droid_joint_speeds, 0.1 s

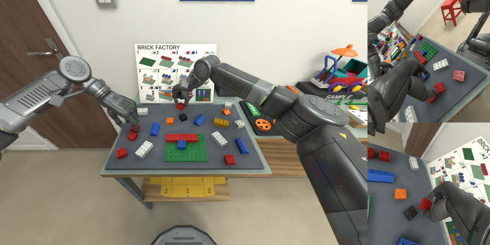R joints 102 16 -82 65 89 -61 -3, 656 14 75, 0 0 -100, 61 79 0, 15, tips 15 25 124, 15 67 125, 7 44 67, -9 40 60, -21 40 54. L joints 94 51 -68 89 119 -89 -63, 498 209 88, 0 0 -100, 24 97 0, 24, tips 15 -20 124, 15 -73 126, 6 -44 74, -10 -40 66, -22 -39 59. Torso joints 158. Base. Head 0 34. Camera 185 2 436, 70 0 -72, 0 -100 0

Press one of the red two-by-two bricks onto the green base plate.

[-0.03, 0.26, 0.06, 0.88, 0.32, -0.10, -0.33, 1.00, 0.000, 0.000, 0.000, 0.000, 0.000, 0.000, 0.000, 0.000, -0.009, -0.009, -0.002, -0.013, -0.002, 0.008, -0.010, -0.06, 0.03, -0.02, 0.01, -0.02, 0.05, -0.05, 0.75, 0.000, 0.000, 0.000, 0.000, 0.000, 0.000, 0.000, 0.000, 0.000, 0.000, 0.000, 0.000, 0.000, 0.000, 0.000, -0.003, 0.000, 0.000, 0.00, 0.00, 0.00]
